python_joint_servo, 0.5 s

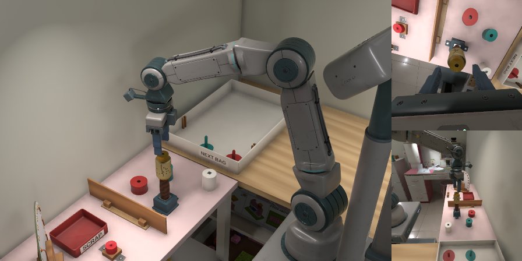R joints 10 14 23 99 -6 69 173, 511 77 244, -1 0 -100, 37 -93 0, 60. Torso joints 430. Camera -249 966 1108, 48 -66 -58, -81 -58 -1
arm.servo_j([0.176, 0.237, 0.409, 1.732, -0.100, 1.199, 3.019])
arm.gripper.move(0.060)
torso.move(0.430)

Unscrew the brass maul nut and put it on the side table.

arm.servo_j([0.172, 0.255, 0.404, 1.798, -0.108, 1.117, 3.017])
arm.gripper.move(0.048)
